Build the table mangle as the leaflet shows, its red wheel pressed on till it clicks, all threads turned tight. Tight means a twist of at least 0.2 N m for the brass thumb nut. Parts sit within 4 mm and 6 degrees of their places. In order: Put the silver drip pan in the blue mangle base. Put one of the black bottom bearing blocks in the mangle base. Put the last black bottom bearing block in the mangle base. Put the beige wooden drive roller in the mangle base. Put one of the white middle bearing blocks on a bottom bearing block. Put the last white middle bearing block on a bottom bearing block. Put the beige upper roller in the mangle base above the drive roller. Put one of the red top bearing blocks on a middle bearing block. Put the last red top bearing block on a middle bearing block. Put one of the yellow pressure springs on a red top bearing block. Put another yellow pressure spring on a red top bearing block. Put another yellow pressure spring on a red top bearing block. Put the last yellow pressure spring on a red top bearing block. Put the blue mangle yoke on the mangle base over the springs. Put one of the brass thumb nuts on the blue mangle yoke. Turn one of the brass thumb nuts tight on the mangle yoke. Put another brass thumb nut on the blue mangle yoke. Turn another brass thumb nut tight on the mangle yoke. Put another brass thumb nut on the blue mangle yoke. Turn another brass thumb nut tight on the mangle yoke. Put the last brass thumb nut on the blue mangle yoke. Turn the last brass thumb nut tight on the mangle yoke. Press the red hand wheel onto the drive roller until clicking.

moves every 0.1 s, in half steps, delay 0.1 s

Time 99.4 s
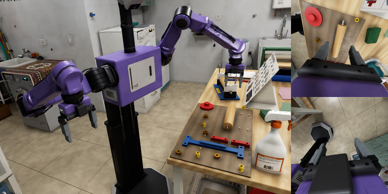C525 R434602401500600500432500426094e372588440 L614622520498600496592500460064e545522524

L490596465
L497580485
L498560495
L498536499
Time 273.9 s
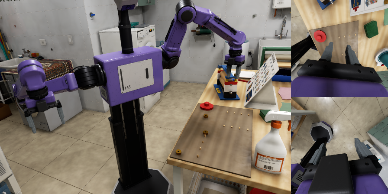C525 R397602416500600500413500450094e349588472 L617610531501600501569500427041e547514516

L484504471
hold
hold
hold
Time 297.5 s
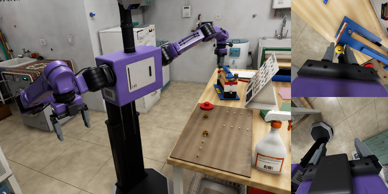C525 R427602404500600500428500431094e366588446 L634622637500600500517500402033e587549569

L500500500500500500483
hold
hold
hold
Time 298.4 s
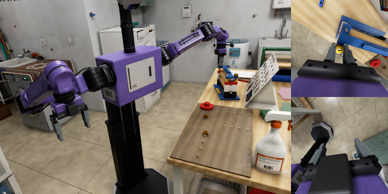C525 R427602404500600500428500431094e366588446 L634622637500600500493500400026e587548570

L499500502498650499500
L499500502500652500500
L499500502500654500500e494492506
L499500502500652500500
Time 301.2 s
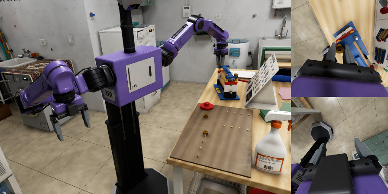C525 R427602404500600500428500431094e366588446 L634622637500600500558500418026e574536587

hold
hold
L500498500500500500510
L500498500500500500507
hold
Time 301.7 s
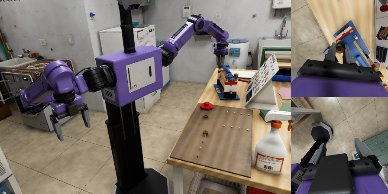C525 R427602404500600500428500431094e366588446 L634622637500600500556500417026e574536587

hold
L498502499500482500500
L500502500500440500500e512506482
L500500500500396500500
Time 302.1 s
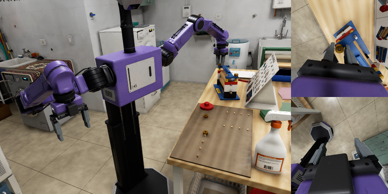C525 R427602404500600500428500431094e366588446 L634622637500600500557500418033e574535587

L500498500500366500500
L500498500500354500500
L500500500500348500500e522514469
L500500500500348500500
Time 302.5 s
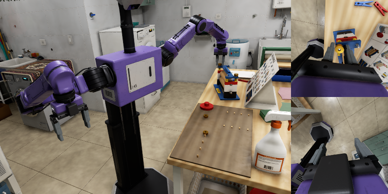C525 R427602404500600500428500431094e366588446 L634622637500600500594500467033e577537583

L500500500500346500500
L500500500498348499500
L500500500498348499500e517518477
L500500500500348500500
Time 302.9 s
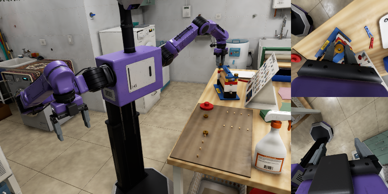C525 R427602404500600500428500431094e366588446 L634622637500600500588500548033e580539579

L500500500499346502500
L500500500500346500500
L500500500500346500500e511514484
L498500499500348500500
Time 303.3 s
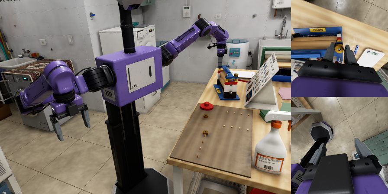C525 R427602404500600500428500431094e366588446 L634622637500600500523500597033e582542576

L500498500500348500500
L500500500500348500500e511514488
L500500500498346499500
L500500500498346499500
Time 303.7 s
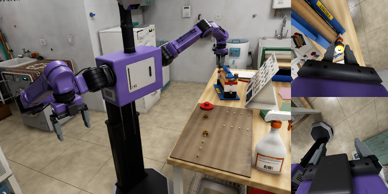C525 R427602404500600500428500431094e366588446 L634622637500600500443500582033e584543573

L500500500498346499500e509514489
L500500500500348500500
L500500500500348500500
L500500500500348500500
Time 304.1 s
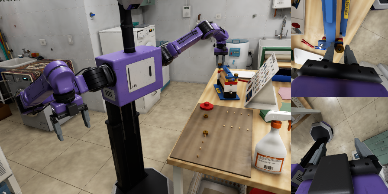C525 R427602404500600500428500431094e366588446 L634622637500600500401500513033e586546571

L500500500500346500500e507512492
L499498502500346500500
L500498500500346500500
L500498500500348500500e506510494
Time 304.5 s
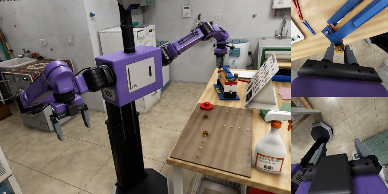C525 R427602404500600500428500431094e366588446 L634622637500600500424500435033e586547570

L498500499500348500500
L498500499500364500500
L500500500500406500500
hold
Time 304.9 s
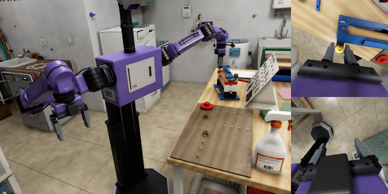C525 R427602404500600500428500431094e366588446 L634622637500600500496500400033e587548569

hold
hold
hold
L500500500500500500483
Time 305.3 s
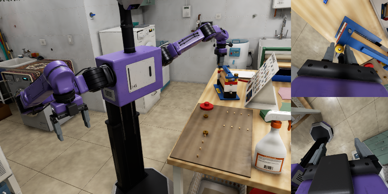C525 R427602404500600500428500431094e366588446 L634622637500600500517500402033e587548570

hold
hold
hold
L500500500500504500500
L500500500500538500500e501502498
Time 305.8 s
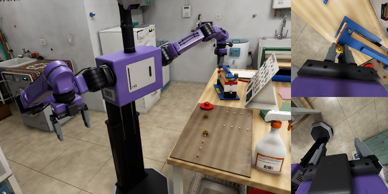C525 R427602404500600500428500431094e366588446 L634622637500600500517500402025e587548570

L500500500500584500500
L500500500500622500500
L500500500500642500500e498494503
L500500500500650500500
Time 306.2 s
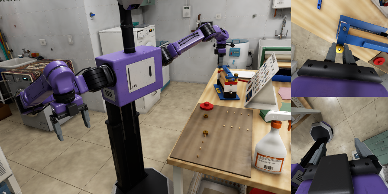C525 R427602404500600500428500431094e366588446 L634622637500600500484500401025e587548570

L500500500500652500500
L500500500500654500500e496494507
L499500502498654499500
L499500502500654500500
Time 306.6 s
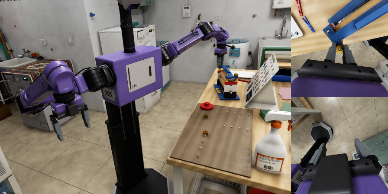C525 R427602404500600500428500431094e366588446 L634622637500600500417500445025e586547570

L499500502500652500500e495492509
L500500500500652500500
L500500500500652500500
L500500500500654500500e494490510
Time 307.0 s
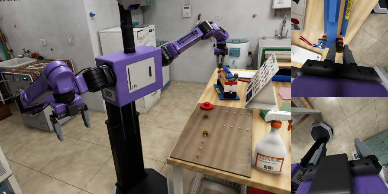C525 R427602403500600500428500431094e366588446 L634622637500600500403500525025e585545572

L500500500500654500500
L500500500500654500500
L500500500500654500500e493488512
L500500500500652500500
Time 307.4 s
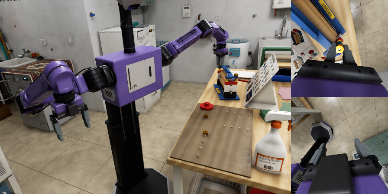C525 R427602404500600500428500431094e366588446 L634622637500600500454500589025e584543573

L500500500500652500500
L500500500500652500500
L500500500500654500500e489488516
L500500500500654500500
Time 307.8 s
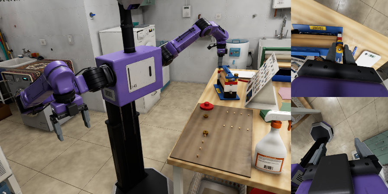C525 R427602404500600500428500431094e366588446 L634622637500600500535500594025e582541576

L500500500500654500500
L500500500500654500500
L500500500500654500500e485486523
L500500500500652500500
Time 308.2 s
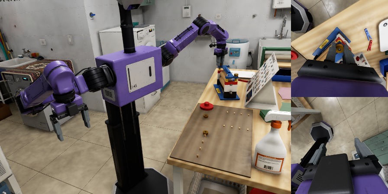C525 R427602404500600500428500431094e366588446 L634622637500600500593500536025e580539579

L500500500500652500500
L500500500500652500500e480488528
L500500500500650500500
L500500500500616500500
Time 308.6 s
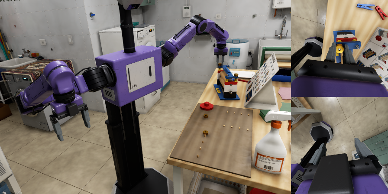C525 R427602404500600500428500431094e366588446 L634622637500600500590500455025e577537583

L500500500500570500500
hold
L500500500500510500500
hold
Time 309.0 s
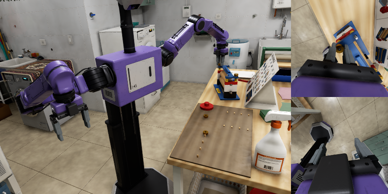C525 R427602404500600500428500431094e366588446 L634622637500600500557500418025e575536586

hold
hold
L500500500500500500510
L500500500500500500508
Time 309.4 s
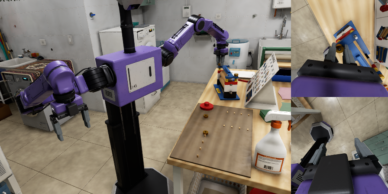C525 R427602404500600500428500431094e366588446 L634622637500600500556500417025e575536586

hold
hold
L500500500500482500500
L500500500498440499500e511506484
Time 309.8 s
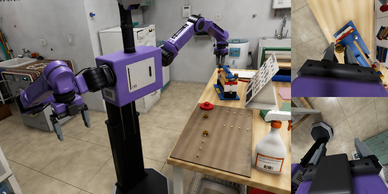C525 R427602404500600500428500431094e366588446 L634622637500600500556500417033e575536586

L500498500498396499500
L500498500500366500500
L500498500500354500500
L500500500500348500500
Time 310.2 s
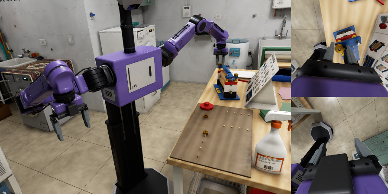C525 R427602404500600500428500431094e366588446 L634622637500600500586500448033e577537583

L499500502500348500500e522516473
L500500500499346502500
L500500500499348502500
L500500500500348500500
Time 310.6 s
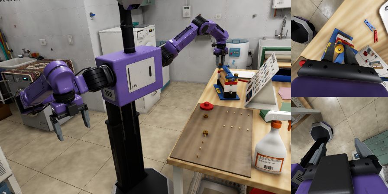C525 R427602404500600500428500431094e366588446 L634622637500600500596500528033e580539579

L500500500500348500500e514516478
L500500500500346500500
L500500500500346500500
L500500500500346500500e511516484
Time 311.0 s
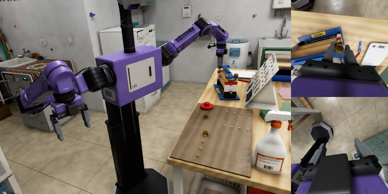C525 R427602404500600500428500431094e366588446 L634622637500600500543500590033e582541576

L500500500500348500500
L500500500500348500500
L500500500498348499500e510514487
L500500500500346500500
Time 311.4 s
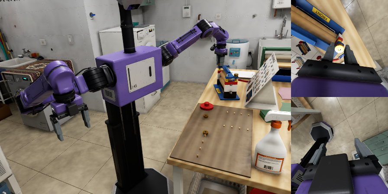C525 R427602404500600500428500431094e366588446 L634622637500600500462500592033e584544573

L498500499500346500500
L498500499500346500500
L500500500500348500500e508512490
L500500500500348500500
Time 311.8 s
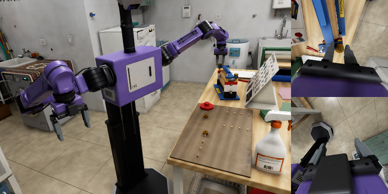C525 R427602404500600500428500431094e366588446 L634622637500600500406500533033e585545572

L500498500500348500500
L500500500500346500500e507512492
L500500500500346500500
L500500500500346500500
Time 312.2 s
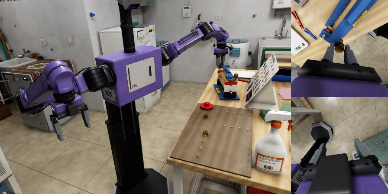C525 R427602404500600500428500431094e366588446 L634622637500600500412500452033e586547571

L500500500500348500500e504508493
L500500500500348500500
L500500500500364500500
L500498500500406500500
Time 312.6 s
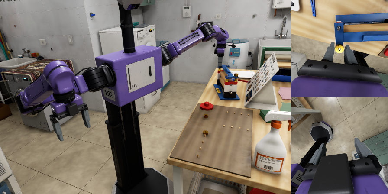C525 R427602404500600500428500431094e366588446 L634622637500600500476500403033e587548570

hold
hold
L500500500
hold
